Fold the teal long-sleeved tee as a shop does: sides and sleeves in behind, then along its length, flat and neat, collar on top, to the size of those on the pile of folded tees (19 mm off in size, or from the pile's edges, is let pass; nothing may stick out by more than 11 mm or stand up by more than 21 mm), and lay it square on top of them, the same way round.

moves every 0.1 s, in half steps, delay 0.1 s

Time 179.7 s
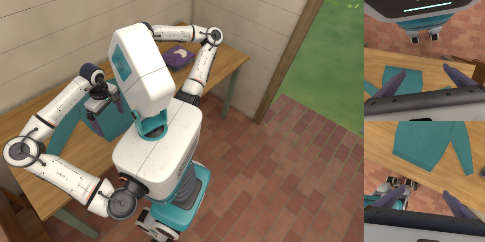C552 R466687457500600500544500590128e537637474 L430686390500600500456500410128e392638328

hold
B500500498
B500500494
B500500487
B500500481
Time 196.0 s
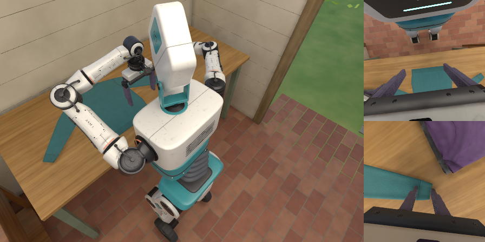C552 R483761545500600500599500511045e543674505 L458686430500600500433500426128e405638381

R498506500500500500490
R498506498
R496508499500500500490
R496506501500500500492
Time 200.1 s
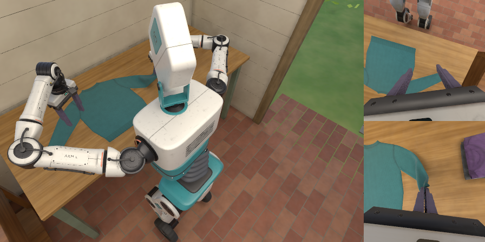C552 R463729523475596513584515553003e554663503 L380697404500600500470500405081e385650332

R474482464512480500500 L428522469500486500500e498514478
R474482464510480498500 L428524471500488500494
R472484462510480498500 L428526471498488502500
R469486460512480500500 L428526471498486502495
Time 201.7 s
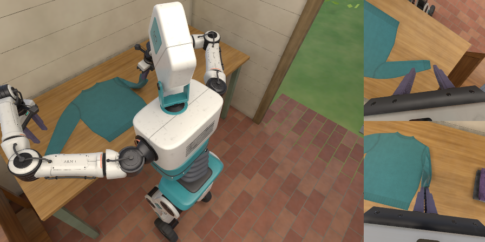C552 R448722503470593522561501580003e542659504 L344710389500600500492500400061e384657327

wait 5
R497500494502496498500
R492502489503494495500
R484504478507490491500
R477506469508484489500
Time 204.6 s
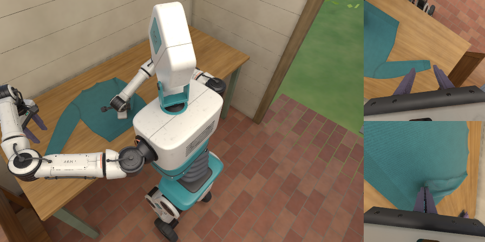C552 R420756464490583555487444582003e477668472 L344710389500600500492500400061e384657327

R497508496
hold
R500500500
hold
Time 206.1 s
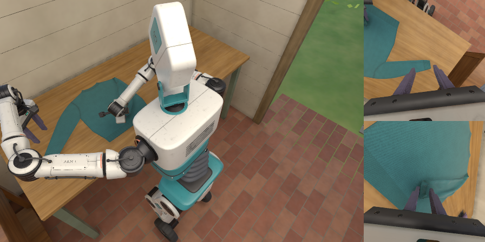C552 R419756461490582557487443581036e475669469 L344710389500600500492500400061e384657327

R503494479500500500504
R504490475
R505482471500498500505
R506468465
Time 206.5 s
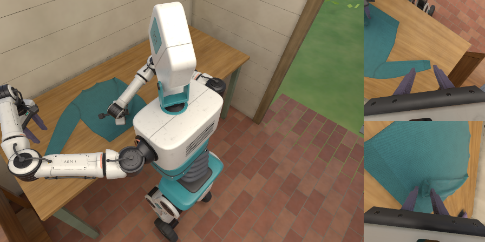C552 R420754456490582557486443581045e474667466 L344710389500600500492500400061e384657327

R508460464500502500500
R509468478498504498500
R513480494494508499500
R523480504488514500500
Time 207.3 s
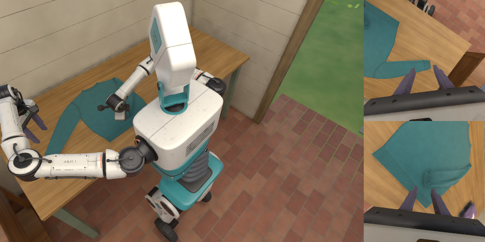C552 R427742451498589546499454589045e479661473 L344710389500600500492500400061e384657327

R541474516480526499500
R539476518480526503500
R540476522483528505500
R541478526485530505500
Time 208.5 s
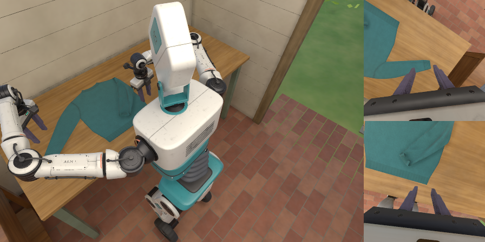C552 R457727469501600505561496579045e524660502 L344710389500600500492500400061e384657327

R521494519494512501500
hold
R503500504500502500500
hold
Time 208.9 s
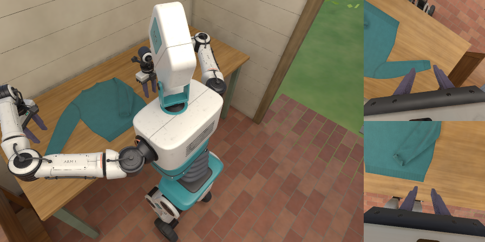C552 R461725473500600500567500574045e529661503 L344710389500600500492500400061e384657327

hold
R490502500500496500497 L496504499500500500497
R478502502500490500500 L489508498500500500495
R460506502502484498500 L481516495
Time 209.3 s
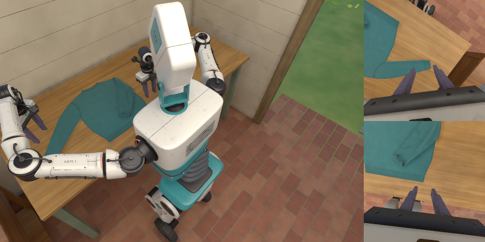C552 R459726473500600500566500575045e528661503 L344711389500600500492500400061e384658327

R446510503504478497500 L475522494
R438516502504474499490 L470528493500500500497
R436518502504472501484e445500483 L472532492500500502493
R439520502504472499500 L474534492
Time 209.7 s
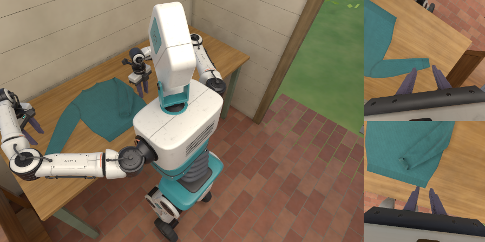C552 R447729474501600502551498586026e515662500 L338716388500600500492500400049e384660329

R441522501502472500494 L476536492500500500496
R445526499502472500500 L479538495
R449528498504472501494 L483540497500500500497
R455528497504472501500 L487542496
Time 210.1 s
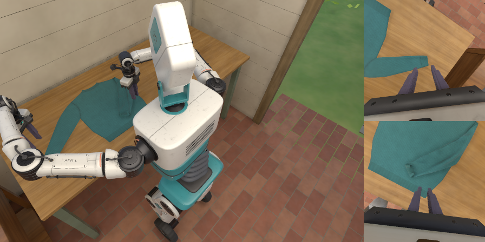C552 R435734474502600504532495595014e503664495 L333724386501600500492500400042e383663331

R459528496504472499496 L491544497500500502496
R459530495504472499500 L496544501
R460534492506472501497 L498546498
R464540492507472503500 L500550500
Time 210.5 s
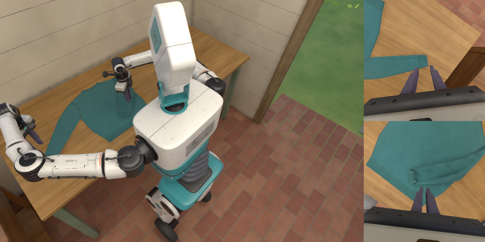C552 R425741473501600508510492599004e495668490 L332734386500600500492500400038e383667331

R466544491507472503495 L500554500500500500495
R472548492506472501500 L500558500
R479548493506474501500 L500562500e499516504
R487546496504484501500 L500564500
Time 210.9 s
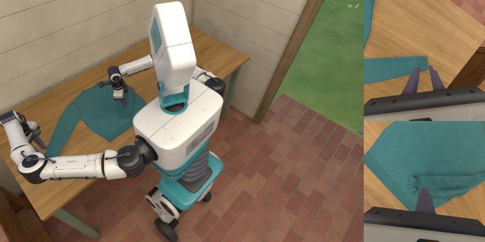C552 R419751471499599512489488599000e490673486 L332747386500600500492500400033e383672331

R496542499502494502500 L500562500
R500530498 L500548500
R502518498 L500530500
R502508498 L500514500
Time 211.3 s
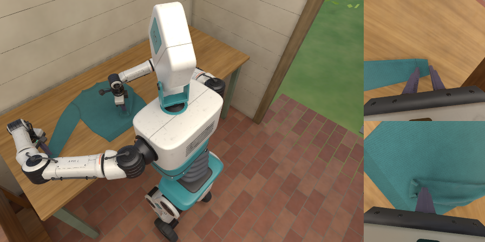C552 R418759470497599514484486598000e489676485 L332759386500600500492500400033e383676333

hold
hold
hold
R501500496
R502500489
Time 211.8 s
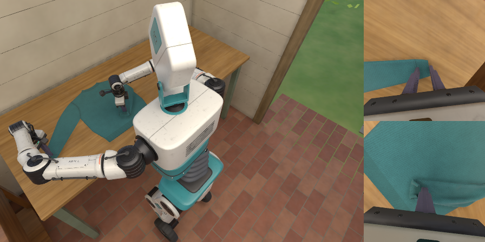C552 R418759470497599514484486598000e489677485 L332760386500600500492500400033e383676333

R503502481
R504502473
R505500469
R505500469
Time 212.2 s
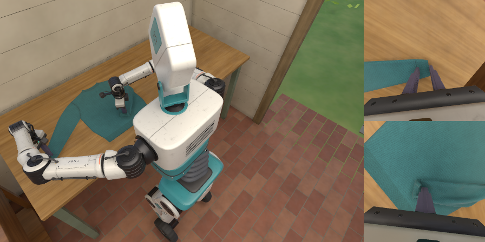C552 R419760465497599514484486598000e488677484 L332760386500600500492500400033e383676333

R505500471
R506502473
R506500475
R506500473
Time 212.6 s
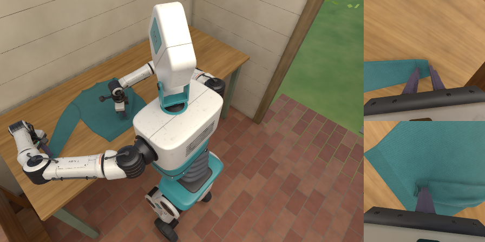C552 R420760459497599514484486598000e487677483 L332760386500600500492500400033e383676333

R504500475
R504500475
R504498477
R504496477
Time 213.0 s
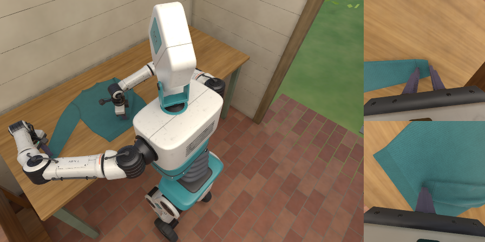C552 R421760453497599514484486598000e486677481 L332760386500600500492500400033e383676333

R503488479
R503482481
R502484486
R503490491
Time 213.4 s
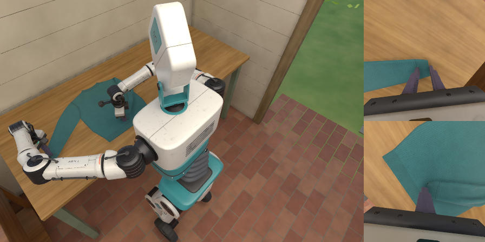C552 R421757449497599514484486598000e485675481 L332760386500600500492500400033e383676333

R501494496
hold
hold
hold
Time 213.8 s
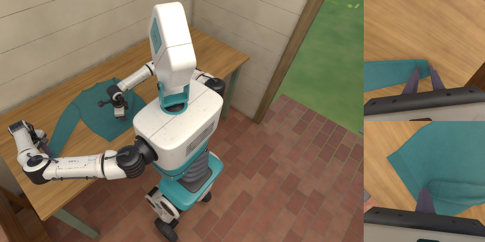C552 R422756448497599514484486598000e484675481 L332760386500600500492500400033e383676333

L500506500
L500512502
L500510502
L500506500
L500506500
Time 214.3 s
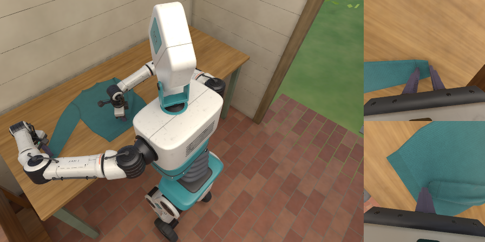C552 R422756448497599514484486598000e484675480 L332761386500600500492500400033e383677333

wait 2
L500506502500500500493
L501506506500500500490
L501506506
L501506506500500500490
L501506508500500500490
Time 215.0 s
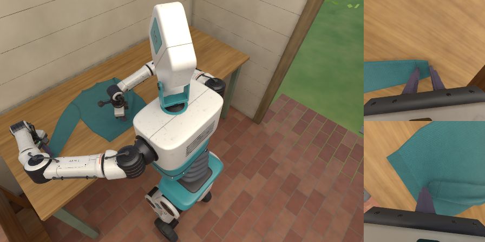C552 R422756448497599514484486598000e484675481 L332761387500600500492500400023e383677334

L501506506500500500490
L501506506500500500490
L501506506500500498490
L501506506500500498495
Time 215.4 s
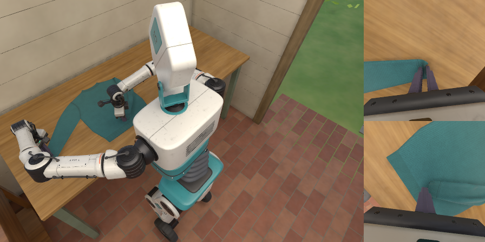C552 R422756448497599514484486598000e484675481 L332761388499600500492500400013e383677335

L501506506
L501506506
L501506506
L503506506
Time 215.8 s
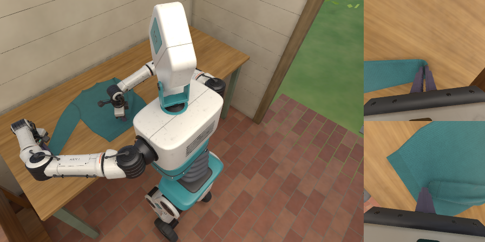C552 R422756448497599514484486598000e484675481 L332761389500600500493500400007e383677337

hold
hold
hold
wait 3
R500496500 L502500500502502500500
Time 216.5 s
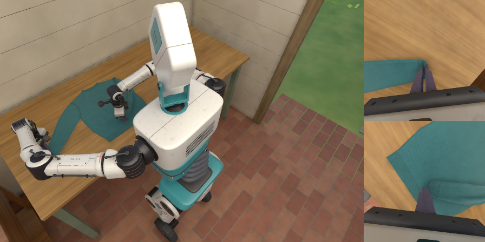C552 R422756448497599514484486598000e484675481 L332761390500600500493500400007e383677337

R502490502500502498500 L504492501504502501500
R507480503498506498500 L505480505505502503500
R511470506498510500500 L508466509507504503500
R518462511496512501500 L512454512509508503500
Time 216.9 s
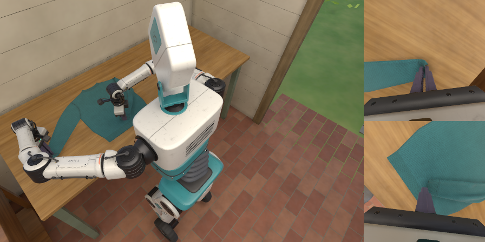C552 R423751449498599513488487598000e486673482 L333757391498600503490503401007e383675333

R525458516496516499500 L519446515511510504500
R532460523496520499500 L524440521511512506500
R540462534496524501500 L528436526511516508500
R548466545496526501500 L535434529511518508500
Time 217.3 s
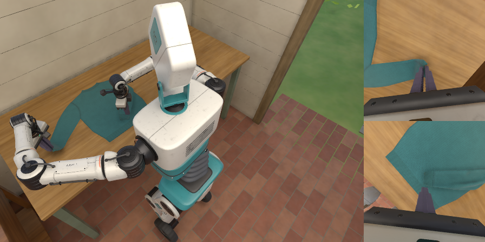C552 R429743453499599510500490599000e490669486 L337746394494599511482510402007e383672326

R553470554496526499500 L540436532509518509500
R556474556496528499500 L544442535509518509500
R556480556496528499500 L546450537509518509500
R553484552496524499500 L546458535506520509500
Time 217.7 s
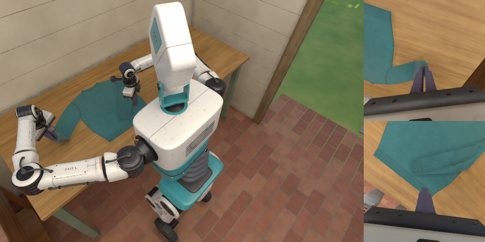C552 R441737465500600507521493597000e504666495 L346732402489597520467515407007e384668320

R550488549496522501500 L546464537504522510500e500484502
R548492547498520500500 L549470541502524512500e499482508
R546494545498518500500 L553472540498524514495
R543494542496518501500 L555474542496524513500
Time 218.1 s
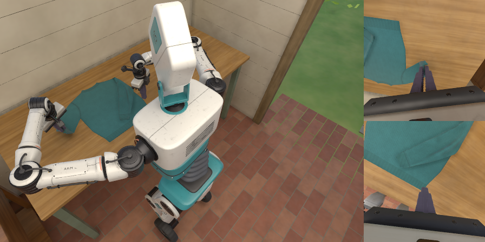C552 R453734477500600504539496592000e522666502 L359724411483595525448512415007e385664321

R541494542496518501500e552494510 L556476544498526512500
R539496540498516500500 L554480546498526514500
R538496536498516500500 L554484544498526514500
R536498535498518500500 L556490544496526513500
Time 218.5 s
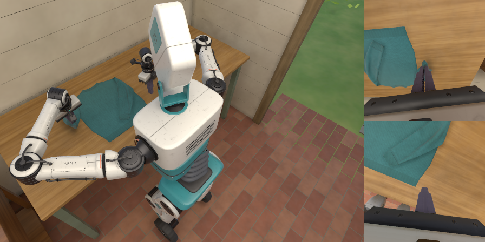C552 R461733484500600502549499587000e532665504 L369719420478594526434505425004e384661326

R532500533498516500500 L554494544494524511500
R529500532498512500500 L552502544489524510500
R527500532500510500500 L551510542487524506500e503484566
R527500530500510498500 L551516540485524505500
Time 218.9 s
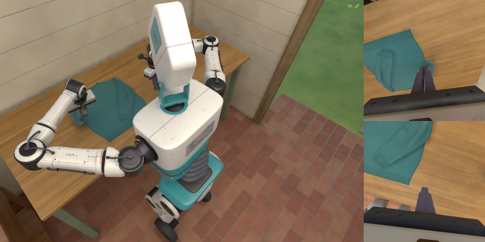C552 R468733492499600500559500581000e542666505 L381719430475594525421495439004e383659337

R527500528500510498500 L551520540485524506500
R523500527500508500500 L551528540483524507500
R520500523500508500500 L549530541483524507500
R515500518500508500500 L549530541485524505500
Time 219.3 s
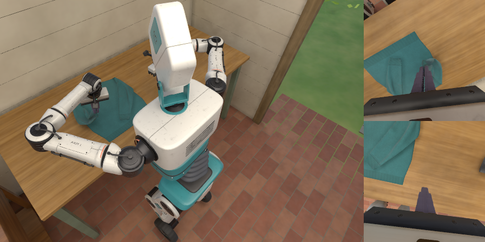C552 R474733499500600500565500576000e549667504 L394725440474595516411483458004e386657358

R512500514502508500500 L547532539485522505500
R510500511 L547536539487522506500
R508500509 L547542539487524506500
R505500507 L545548539487524506500
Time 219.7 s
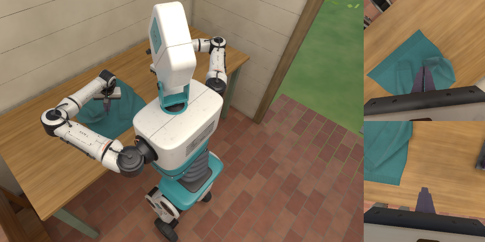C552 R476733501500600501567500574000e551667504 L405733448473596509406475477004e392660374

R505500505 L545554537487522506500
L540556534489522506500
R502500502 L536558533489522506500
L531556527490516500500
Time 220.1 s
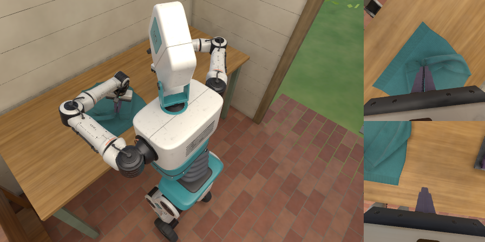C552 R477733502500600501567500574000e552667504 L413744455470595505405470493004e399664385

L526552522493510495500
L519546515495508495500
L514536512497506494500
L509524509499504496500
